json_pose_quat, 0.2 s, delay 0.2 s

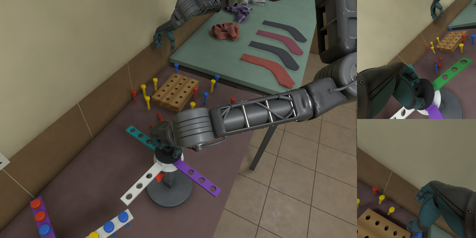R 282 -210 248, 0 0 -100, 57 -82 0, 60, tips 15 9 124, 21 84 125, 4 84 125, -12 85 122. L 509 324 249, 0 1 -100, -29 96 1, 40, tips 15 -19 124, 24 -75 126, 7 -75 126, -10 -40 66. Base. Camera 661 676 797, -31 -60 -74, -90 45 2
{"right": {"position": [0.282, -0.210, 0.248], "rotation": [0.003, -0.954, -0.299, 0.000], "gripper": 0.060, "thumb": [0.015, 0.009, 0.124], "index": [0.021, 0.084, 0.125], "middle": [0.004, 0.084, 0.125], "ring": [-0.012, 0.085, 0.122]}, "left": {"position": [0.509, 0.324, 0.249], "rotation": [0.002, 0.149, -0.989, -0.004], "gripper": 0.040, "thumb": [0.015, -0.019, 0.124], "index": [0.024, -0.075, 0.126], "middle": [0.007, -0.075, 0.126], "ring": [-0.010, -0.040, 0.066]}, "base": [0.000, 0.000, 0.000]}

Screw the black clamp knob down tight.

{"right": {"rotation": [0.002, -0.954, -0.299, 0.000], "middle": [0.004, 0.085, 0.125], "ring": [-0.013, 0.085, 0.122]}, "left": {"position": [0.508, 0.322, 0.250], "rotation": [-0.002, 0.508, -0.862, -0.002], "middle": [0.007, -0.074, 0.126], "ring": [-0.010, -0.040, 0.065]}}
